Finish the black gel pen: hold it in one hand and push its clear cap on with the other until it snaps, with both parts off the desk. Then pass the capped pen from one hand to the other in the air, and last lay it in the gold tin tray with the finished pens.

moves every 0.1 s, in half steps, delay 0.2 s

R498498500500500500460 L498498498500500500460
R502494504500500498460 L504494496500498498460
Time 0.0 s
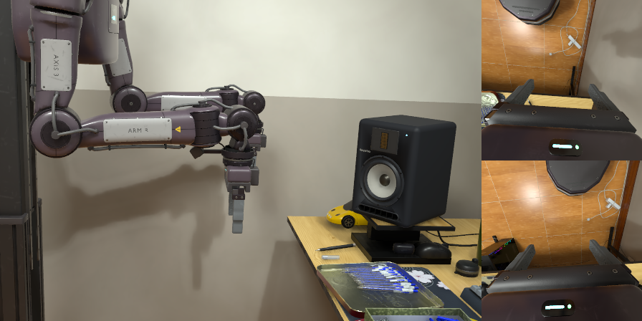C512 R503601532500600500491500600110e416550507 L512603653500600500491500600110e426548625

R510484510500500494460 L514486492500498496460
R521468521502500490500 L533472485502496492460
R533454535502500486460 L553458478504492488460
R540442545503498482460 L569448472504488486460
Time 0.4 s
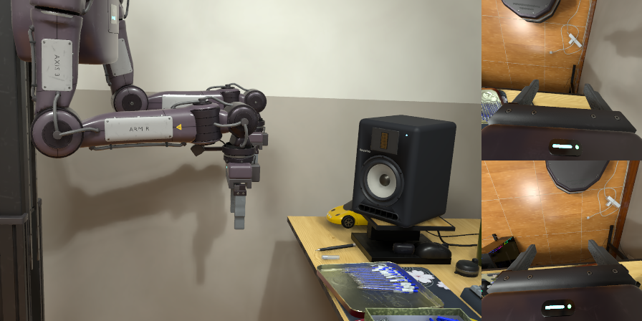C512 R505598534503600500491500600098e417550506 L515601652502600500489500599083e427548625

R548434550501498478460 L575442469505488484472
R550430554503500478464 L577440469505488482500
R550428554503500478500 L575440469505488482500
R548428554503498478500 L575438469505488482500
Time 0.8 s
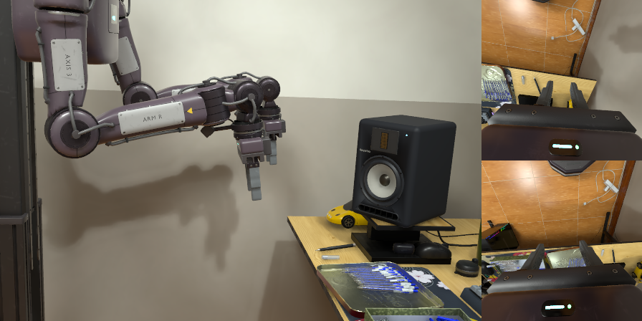C512 R515585544517599501490500599070e424550505 L531589646513599504481498598034e434546626

R548430554503498478500 L573440471505488482500
R548428554503500478500 L573440471505488482500
R550428554503500476500 L575438469505488482500
R550428554503498476500 L575440469505488482500
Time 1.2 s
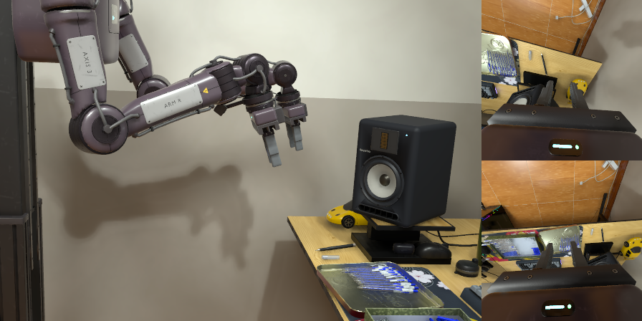C512 R526570556533594503489500599034e436548505 L548576639525596510472498596034e443542628

R548428554503498478500 L575440469505488482500
R544430552505498480500 L573438469505488484500
R540436547503498482500 L571440470503490484500
R533446537502500488500 L559448474502492486500
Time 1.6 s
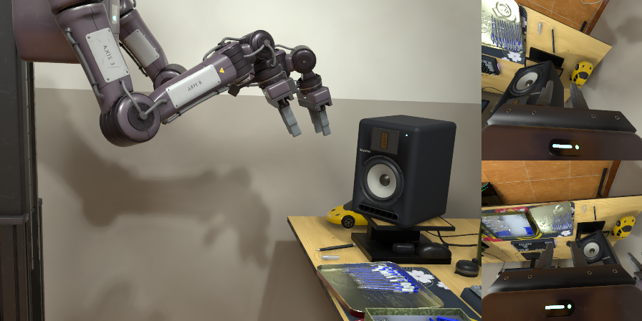C512 R538554569548587505489500599034e451543507 L565563632536592516462498593034e455534629

R523462527502500492500 L545460480502496492500
R511478516 L526474487502498496500
R502490506 L510486492
hold
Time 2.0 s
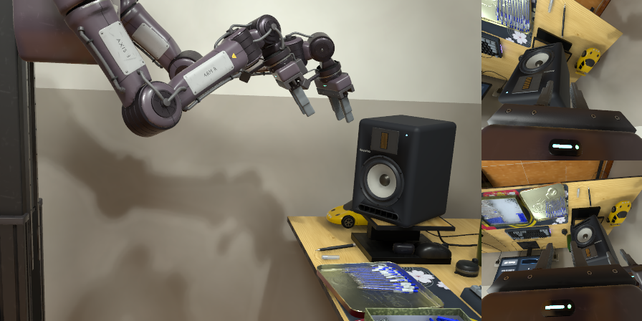C512 R545544576555583507488500599034e460538511 L578554628542589520457500590034e465525627

R496498498 L496496498
hold
hold
hold
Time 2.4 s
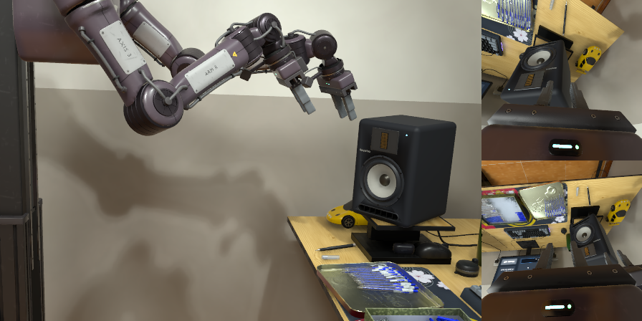C512 R545544577556583507488500599034e461538512 L579553627542588520457500590034e467523627

hold
hold
R494498498 L494496498
hold
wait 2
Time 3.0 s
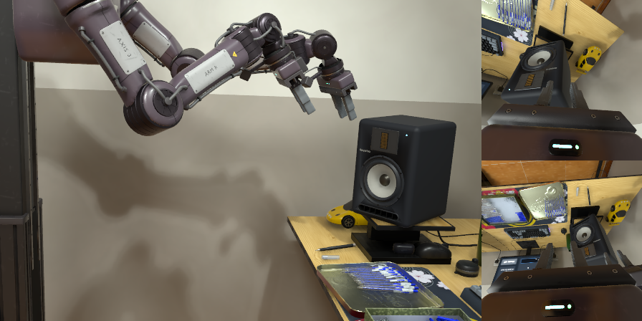C512 R545544577555583507488500599034e461538512 L578552627542588520457500590034e467523627

R498498498
R498502498 L496502500
R498508498e502510504 L496508498e504506498
R496516498e504518504 L496516498e506516498
R498522500e504524504 L498522500e506520498
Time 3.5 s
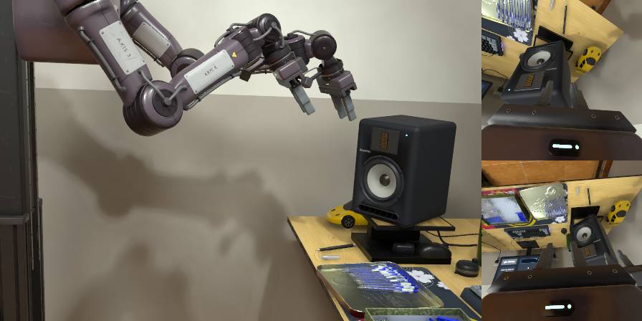C512 R545544577555583507488500599034e461538511 L578553627542588520457500590034e467523627

R498528500e502530506 L498528500e506526498
R498536500e500538506 L496536500e504534496
R498542498e500542504 L496542500e504538496
R498546498e500542502 L498546498e504538496
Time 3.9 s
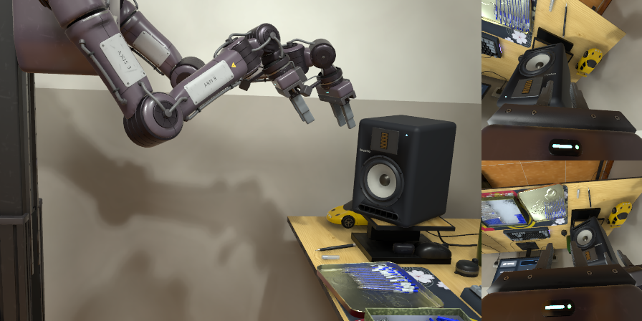C512 R545551577555583507488500599034e461543511 L578560627542588520457500590034e467529627

R496550498e498542502 L498548498e504538498
R496548498e498542502 L496546498e504538498
R498540500e500540504 L496540500e504536498
R498536500e502538506 L496536500e504534496
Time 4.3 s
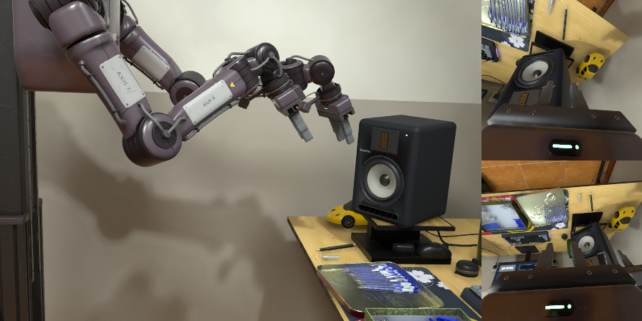C512 R545561576555583507488500599034e460553511 L578570627542588520457500590034e466539627

R498538498e502538504 L498536500e504534496
R498540498e500540504 L498540498e504536496
R498540500e500540504 L498540498e504536498
R498538500e502540504 L496538498e504536498
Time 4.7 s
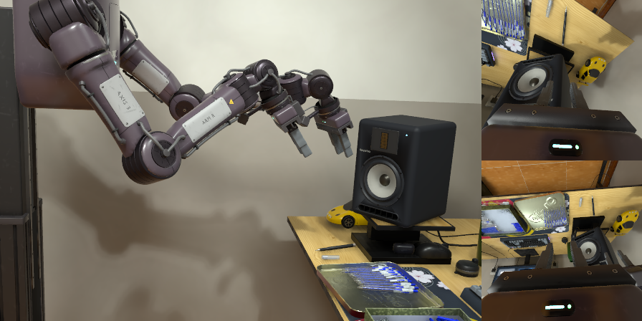C512 R545571576555583507488500599034e460562511 L578579627542588520457500590034e466548627

R498538500e502540504 L496538500e504536498
R498538498e502540504 L498538500e504536498
R498540498e500542504 L498540500e504536498
R498540500e500540504 L498538500e504536496
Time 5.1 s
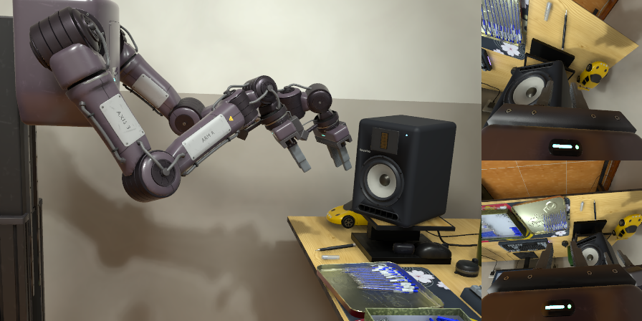C512 R545580577556583507488500599034e460571511 L578589627542588520457500590034e466557627

R496538500e502540504 L496538500e504536496
R496540498e502540504 L496538498e504536498
R498538498e500540504 L498538498e504536498
R498538500e500540504 L498536500e504536498
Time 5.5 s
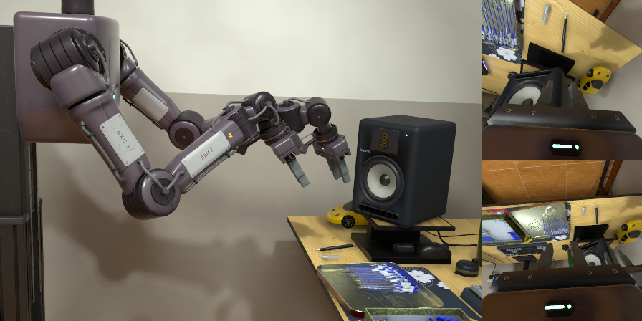C512 R545590576555583507488500599034e460583511 L578599627542588520457500590034e466568627

R498540500e500540504 L498540500e504536496
R498538498e502540504 L498540500e504536498
R498540498e502540504 L496540498e504538498
R498542500e500542504 L496538498e504538498
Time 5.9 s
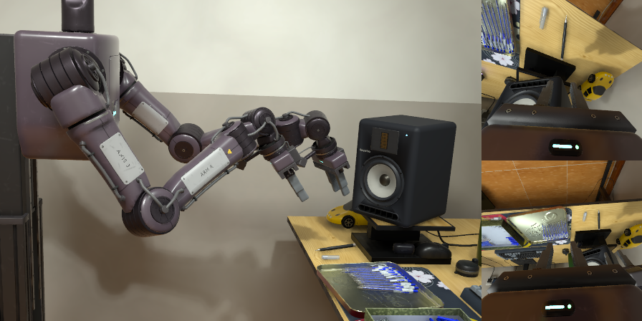C512 R545598577555583507488500599034e460590511 L578607627542588520457500590034e466575627

R498542500e500542504 L498540498e504538496
R498540498e500542504 L498540500e504538496
R498538498e500540504 L498538500e504538498
R498538500e502540504 L498538498e504536498
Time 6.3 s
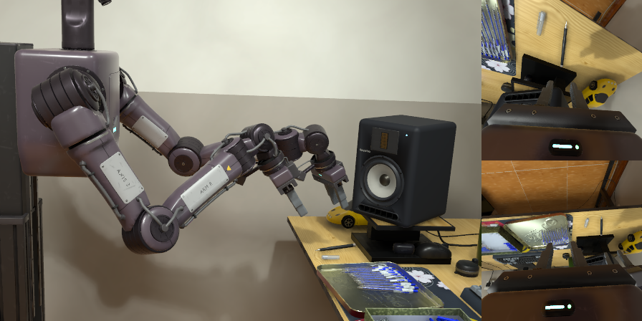C512 R545608577555583507488500599034e460599511 L578616627542588520457500590034e466584627

R498540500e500540504 L498540500e504536498
R498540498e500540504 L498540500e502538498
R498538498e500540504 L496538500e504538498
R498538500e500540504 L496538500e504538498
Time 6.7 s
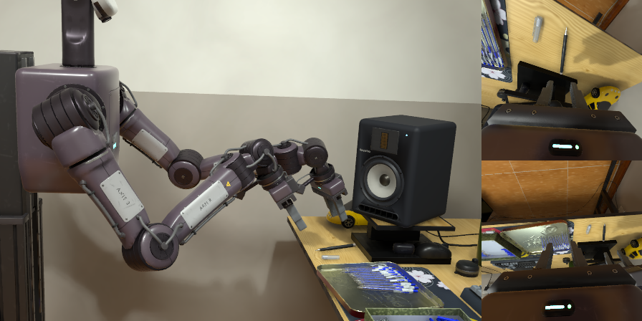C512 R545618576555583507488500599034e460611511 L578627627542588520457500590034e466596627

R498538500e500540504 L498538500e504536498
R498540498e500540504 L498538498e504536498
R498538498e502540504 L498536498e504536498
R498532500e504538504 L498532500e504536498
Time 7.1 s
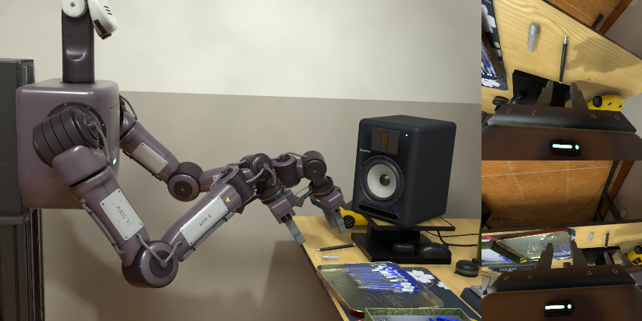C512 R545626577555583507488500599034e460617511 L578635627542588520457500590034e466603627

R498524500e504534506 L498524500e506532498
R498518500e502524504 L498516500e504520498
R498510498e500512504 L498510500e504510498
R498504498
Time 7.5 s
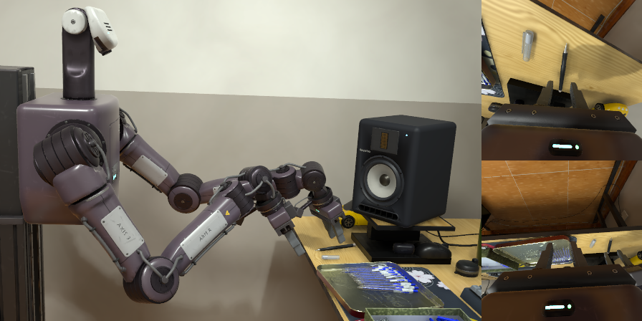C512 R545633577556583507488500599034e461626512 L578641627542588520457500590034e467611627

hold
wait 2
L498502498
L500506498
L500508500500502498500
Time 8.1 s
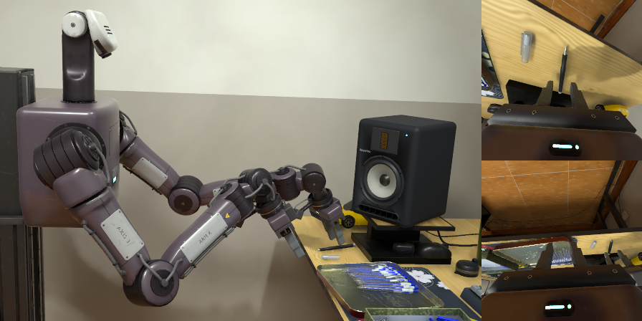C512 R545633576555583507488500599034e461628512 L578642627542588520457500590034e467613627

L500508500498502498490
L500510500
L500510500500500500500
L498510500
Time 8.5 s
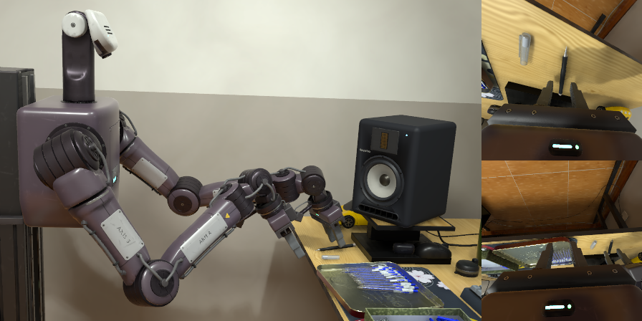C512 R545633576555583507488500599034e461628512 L579644627543588519458501591034e466613627

L498508500
L498510500
L498510500
L496510498
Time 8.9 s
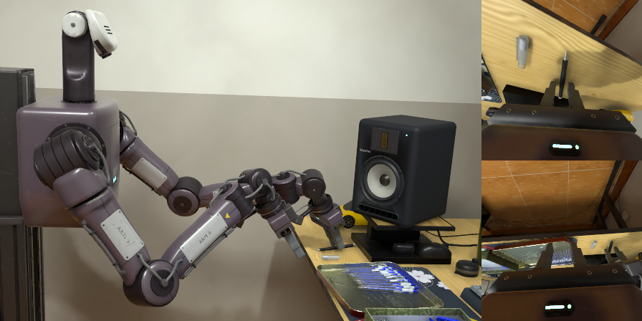C512 R545634576555583507488500599034e461628512 L579647627543588519458501591024e466614627

R498500500 L496514498
R500500500 L498500500
hold
hold
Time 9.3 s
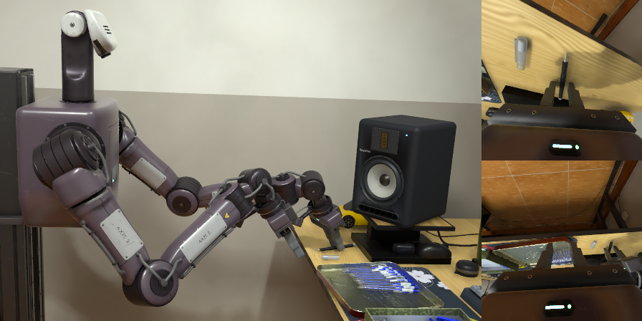C512 R545633576556583507488500599034e461628512 L579647627544588520458501591024e466614627

hold
hold
hold
L496498498500500500476
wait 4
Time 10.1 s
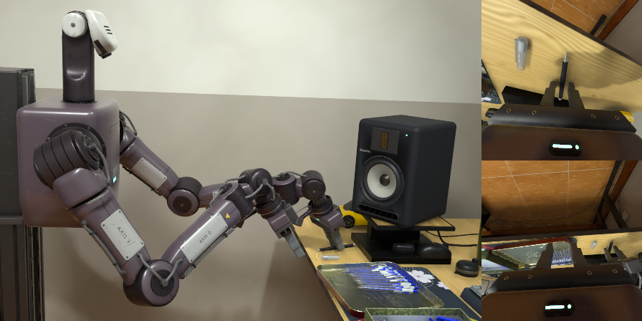C512 R545634577555583507488500599034e461628512 L579647627543588520458500591024e466614627

R498498498
hold
hold
hold
hold
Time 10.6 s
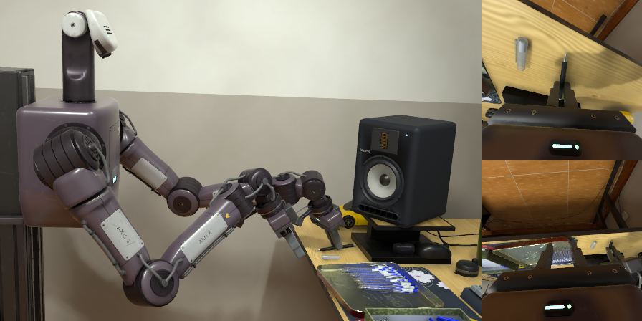C512 R545633576555583507488500599034e461628512 L579647627543588520458500591009e466614627

Le504492512
Le505490522
Le507488520
Le509484518
Le511480518
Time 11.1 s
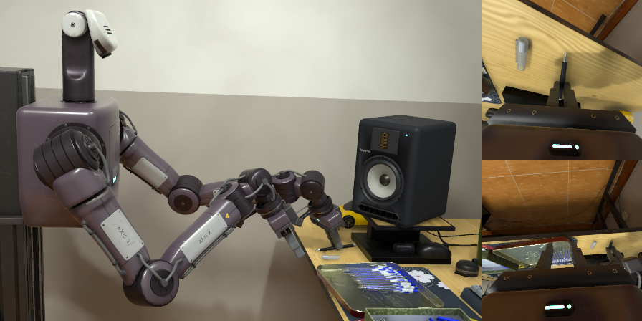C512 R545633576555583507488500599034e461628512 L579647627543588520458500591009e466613629

Le513478516
Le515476517
Le517472517
Le517468517
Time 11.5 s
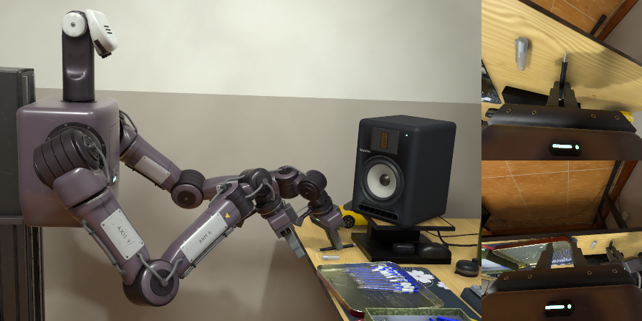C512 R545633576555583507488500599034e461627512 L579647627543588520458500591009e468610633

L498494500
L496484500e508486506
L494482500498500498500
hold
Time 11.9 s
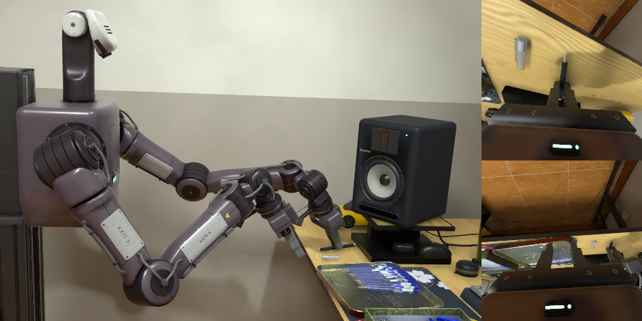C512 R545633577555583507488500599034e461627512 L579647627543588519458500591009e470605637

hold
Re494502510
L498496498
hold
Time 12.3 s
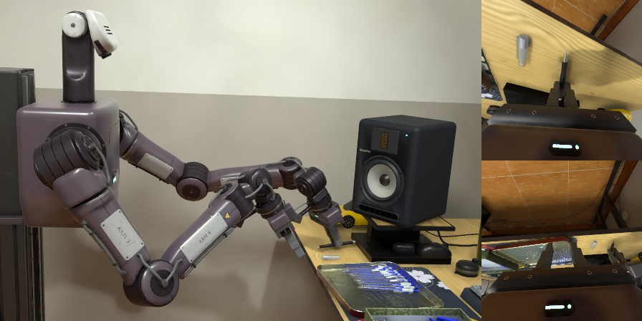C512 R545633577556583507488500599034e461628512 L578645627544588519458501591009e471605638

Re500500512
L496488498496502496500
R500500502 L490470500488506490500
R510500510 L482462501481508481500
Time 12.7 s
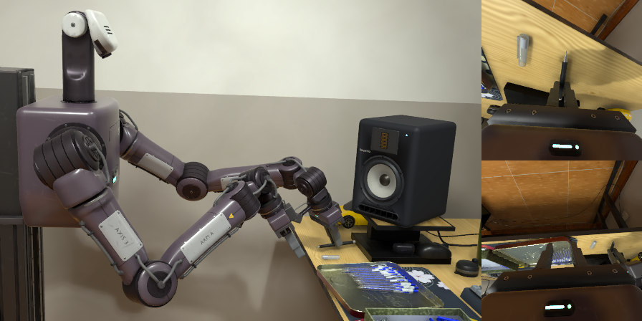C512 R545633576556583507488500599034e460628513 L579645627544588518458502591009e471605638

R521500525 L478464501471510473500
R533500541500502500500 L474466503465512469500
R544502556 L472466505463514467500
R552502562500502500500 L472468505463514465500
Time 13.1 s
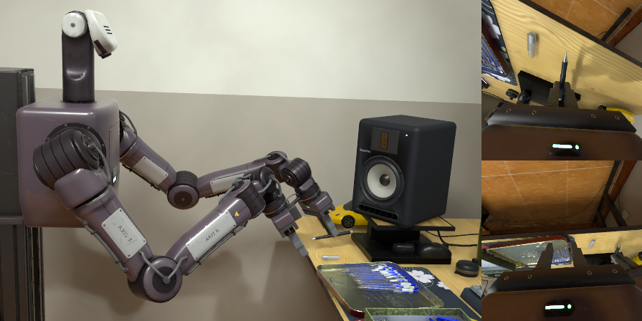C512 R549634580555583506489500599034e462626515 L575637627559581500466524591009e463613641

R556502564 L470470503463514465500
R556506564500502498500e548434550 L468470503463514467500
R554512562e542428552 L466468505463514467500
R546518554502502500500 L466470505465514467500
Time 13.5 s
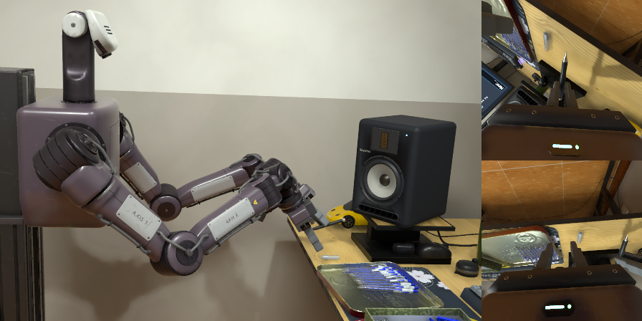C512 R561635595555583505490500600034e472616525 L569630629576559473486555582009e449624644

R535526543 L466470505465514467500
R521526525 L466470505465512467500
R510518508 L466470505467512469500
R502508500500500498500 L470472505475510475500
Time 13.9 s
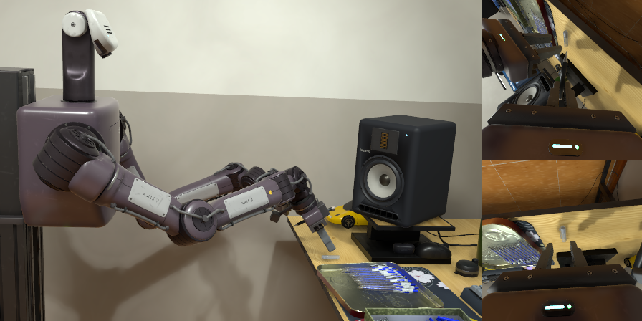C512 R570640606555583504492500600034e478603536 L561624631583529452510576564009e438630643

L478480503483508483500
L486488502490504492500
R498498498
hold
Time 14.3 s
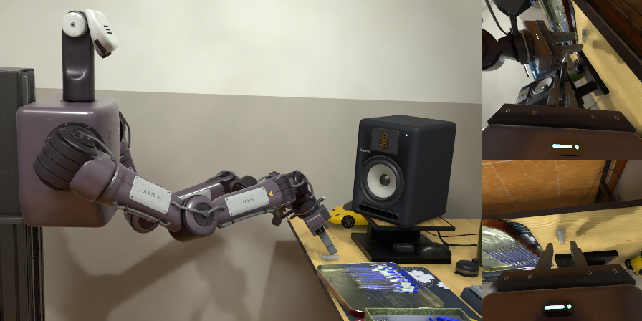C512 R571642607556583504492500600034e479601538 L556619632583506444527583549009e433633641

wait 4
L500498496
hold
hold
hold
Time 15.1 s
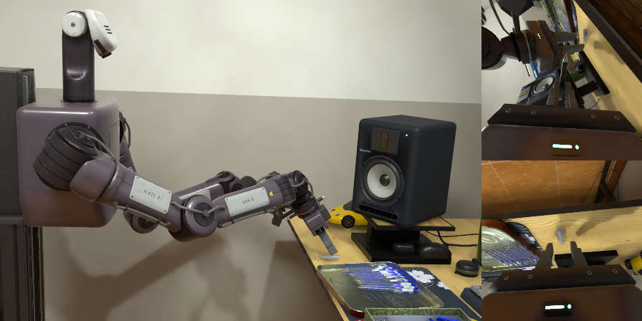C512 R571642607556583504492500600034e479601538 L555619632583506444527583549009e433633641

R496502496
R496506494502500500492
R496514494
R496518496
R496518496
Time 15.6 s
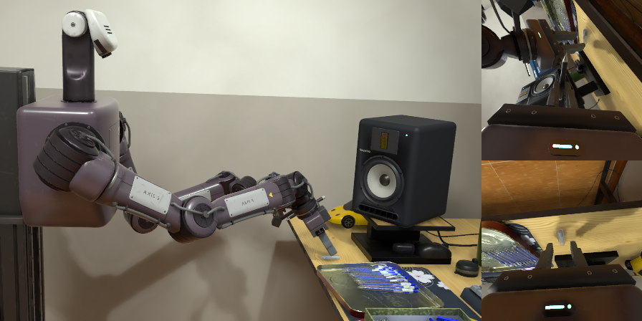C512 R571643606556583505492500600034e479602537 L556619632583506444527583549009e433633641

R498512498500498500473
hold
R498498498
hold
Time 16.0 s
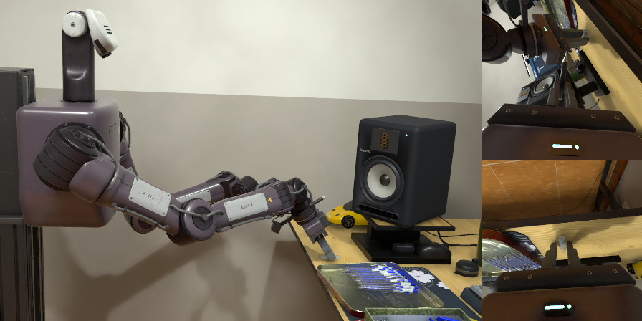C512 R571647606556583505491500600013e478603537 L556619632583506444527583549009e433633641

hold
R492490498
R486480500504498498500
R470472501512494494500 L498496498
R454470504520490493500
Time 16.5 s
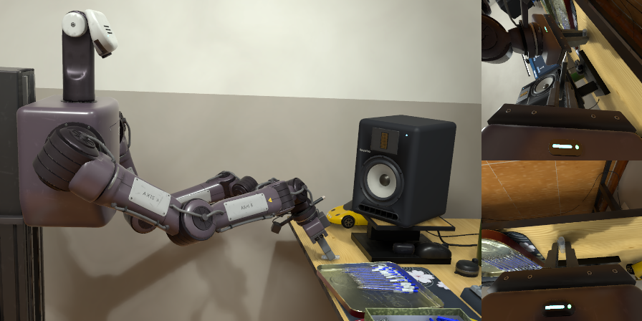C512 R570647606556583505491500600013e478603536 L556619632583506444527583549009e433633641

R442472510530484489500
R433476516539478485500
R427482519543476483500e442570438
R425486521545474484500e438560442
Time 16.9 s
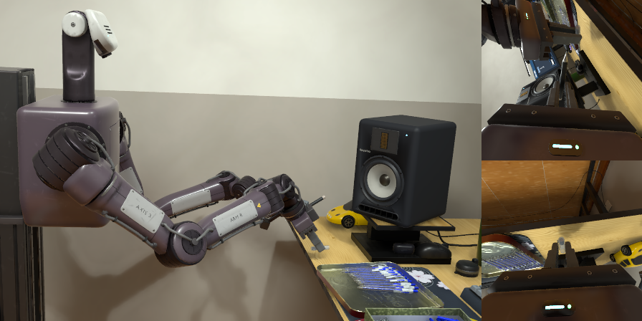C512 R561641608559578522483485597013e472615527 L556619632583506444527583549009e433633641

R427488523545474486500e436550450
R429486526543476485500
R433486528541478485500
R441484530537480485500
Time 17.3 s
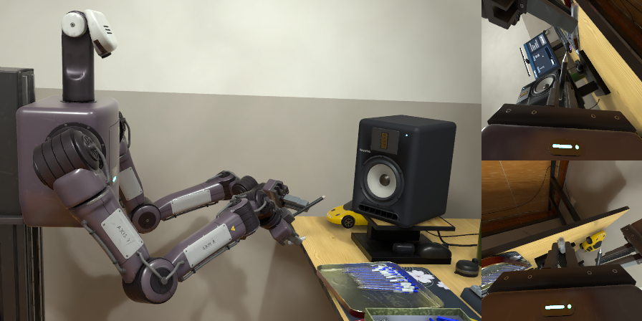C512 R545637612560558556462459583013e458629514 L556619632583506444527583549009e433633641

R459482531528484489500
R477482529522488493500
R493484522
R504488512504498498500
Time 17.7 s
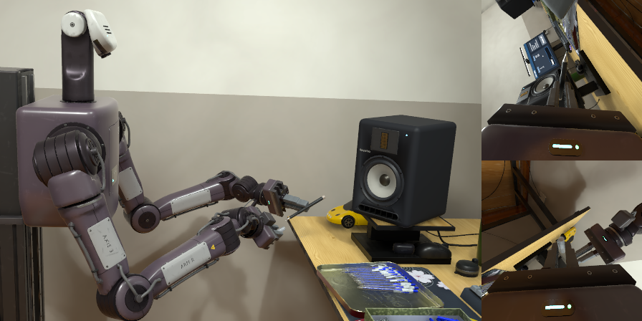C512 R533634619554534577447444563013e448634508 L556619632583506444527583549009e433633641

R504492506 L498498498
hold
hold
hold
